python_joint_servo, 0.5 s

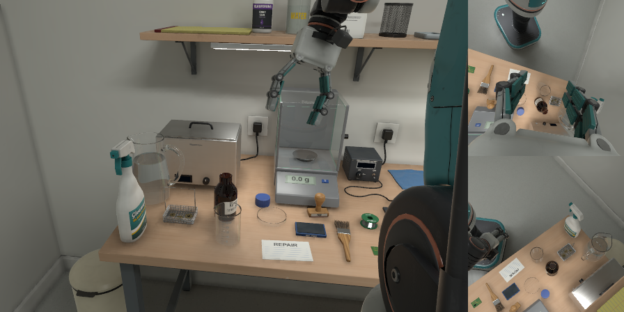R joints 40 17 120 18 106 -1, 453 -258 388, -2 41 -91, 60 73 31, 82. Torso joints 168. Camera 12 255 583, 71 -57 -41, -62 -78 2
arm.servo_j([0.702, 0.305, 2.096, 0.315, 1.852, -0.015])
arm.gripper.move(0.082)
torso.move(0.168)

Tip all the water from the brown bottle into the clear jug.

arm.servo_j([0.781, 0.584, 2.252, 0.602, 1.933, 0.445])
